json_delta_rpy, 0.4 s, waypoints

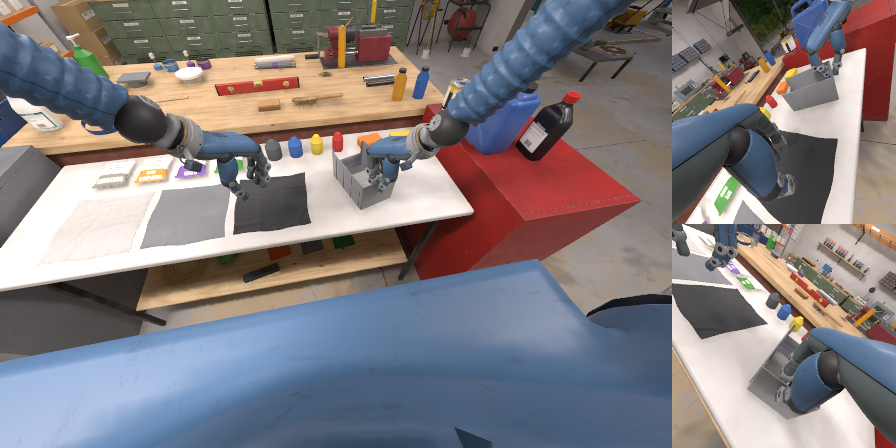R 629 -273 912, 0 0 -100, 91 41 0, 0, tips 27 62 198, 36 86 200, 7 84 199, -22 83 192. L 638 147 970, 0 0 -100, -70 71 0, 43, tips 27 -41 198, 37 -109 200, 7 -109 200, -22 -110 194. Camera 93 -15 1474, 57 -11 -81, -19 -98 0

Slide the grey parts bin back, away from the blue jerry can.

{"right": {"position": {"x": -5.3, "y": 42.9, "z": 0.7}, "rotation": {"roll": 0.0, "pitch": 0.1, "yaw": 3.8}, "thumb": {"thumb_x": 1.8, "thumb_y": 24.1, "thumb_z": -8.9}, "index": {"index_x": -0.3, "index_y": -14.3, "index_z": -5.3}, "middle": {"middle_x": 0.2, "middle_y": -3.6, "middle_z": -1.6}, "ring": {"ring_x": -0.2, "ring_y": -0.4, "ring_z": 0.0}}, "left": {"position": {"x": 0.0, "y": 0.8, "z": -0.1}, "rotation": {"roll": -0.1, "pitch": 0.0, "yaw": 0.0}, "thumb": {"thumb_x": 0.3, "thumb_y": -0.1, "thumb_z": 0.0}, "index": {"index_x": 0.0, "index_y": -0.2, "index_z": 0.0}, "middle": {"middle_x": 0.0, "middle_y": -0.5, "middle_z": 0.0}, "ring": {"ring_x": 0.0, "ring_y": -0.4, "ring_z": 0.0}}}
